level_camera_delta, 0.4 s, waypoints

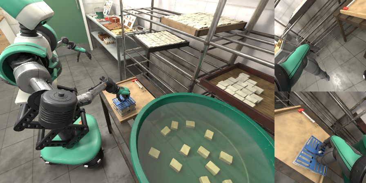R -92 621 632, 1 100 2, 80 -2 61, 15, tips 16 26 124, 16 66 125, 7 45 63, -10 43 56, -22 42 52. L -509 577 1129, 0 100 0, -91 0 -42, 96, tips 15 12 123, 21 -106 124, 4 -106 125, -13 -107 122, -28 -104 102. Base. Camera 1390, 0 66 75, 100 0 0

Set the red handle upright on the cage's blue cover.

R501494500500500500508t500495500i500507500m500500508r500498508l501498507
